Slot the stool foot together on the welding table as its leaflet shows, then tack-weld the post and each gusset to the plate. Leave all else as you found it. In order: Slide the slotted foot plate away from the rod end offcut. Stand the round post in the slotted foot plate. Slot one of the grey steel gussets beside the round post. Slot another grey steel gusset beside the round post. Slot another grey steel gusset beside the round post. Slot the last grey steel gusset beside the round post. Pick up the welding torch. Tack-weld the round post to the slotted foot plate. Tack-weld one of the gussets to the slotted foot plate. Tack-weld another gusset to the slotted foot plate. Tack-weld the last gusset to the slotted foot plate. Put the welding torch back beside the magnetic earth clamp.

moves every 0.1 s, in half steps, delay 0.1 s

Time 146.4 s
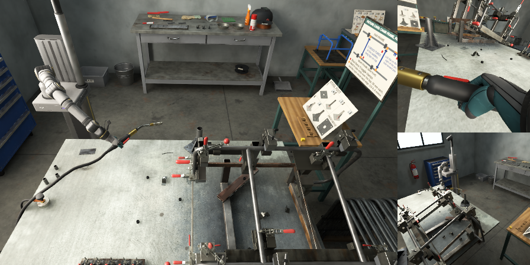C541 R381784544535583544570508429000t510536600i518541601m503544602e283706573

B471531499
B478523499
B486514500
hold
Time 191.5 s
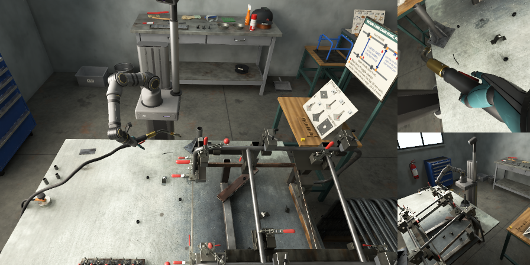C541 R406760529492547588559574467012t517552594i522619583m505533574e386678561

R520518496489514495500
R523522494488516492500
R522520496488516492500
R518514497489514495500
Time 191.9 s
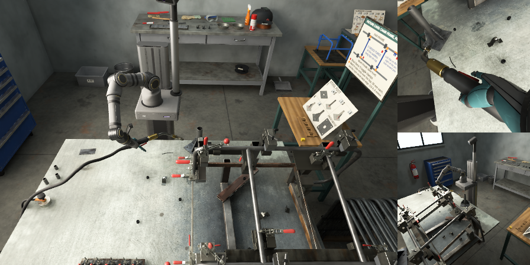C541 R409764528498552586559570459012t517552594i522619583m505533574e385679562

R513508500493512496500
hold
R505502504
hold
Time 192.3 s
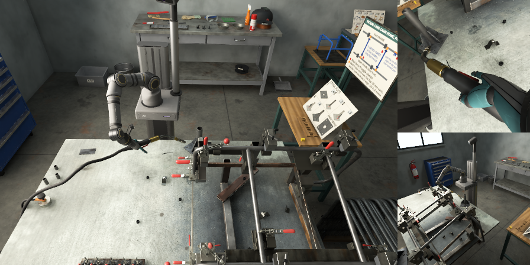C541 R411765527501554584559568456012t517552594i522619583m505533574e385679562

R503498505498506499500
hold
hold
R508500507498506499500
R518504510498508499500
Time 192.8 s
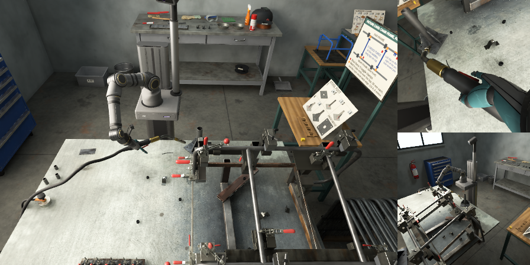C541 R411766527502554584559568455012t517552594i522619583m505533574e385679562

R530508511
R538512512498508501500
R542514513496508501500
R546516514496508501500
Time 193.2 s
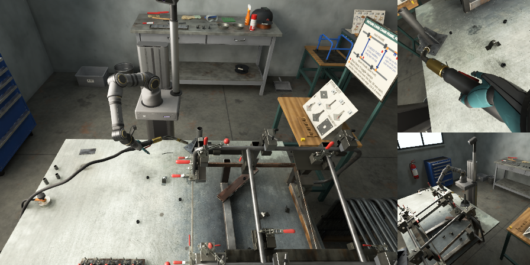C541 R416768528503554584557568454012t517552594i522619583m505533574e386679561

R545516516496508501500
R545514516498508501500
R538510514
R530506511
